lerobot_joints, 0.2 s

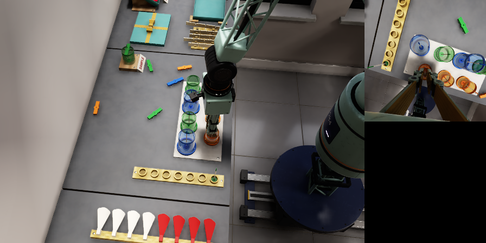R joints -11 36 128 0 16 1, 612 114 912, 1 0 -100, 17 -98 0, 11. Torso joints 159. Base. Camera 650 799 1979, 5 -55 -84, -99 -10 0
{"j1.pos": -11.1, "j2.pos": 35.6, "j3.pos": 128.0, "j4.pos": 0.1, "j5.pos": 16.1, "j6.pos": 1.0, "grip.pos": 6, "t1.pos": 158.7, "forward.pos": 0.0, "left.pos": 0.0, "turn_left.pos": 0.0}

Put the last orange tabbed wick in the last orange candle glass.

{"j1.pos": -11.1, "j2.pos": 35.6, "j3.pos": 128.0, "j4.pos": 0.2, "j5.pos": 16.3, "j6.pos": 0.9, "grip.pos": 13, "t1.pos": 158.6, "forward.pos": -0.2, "left.pos": 0.0, "turn_left.pos": 0.0}
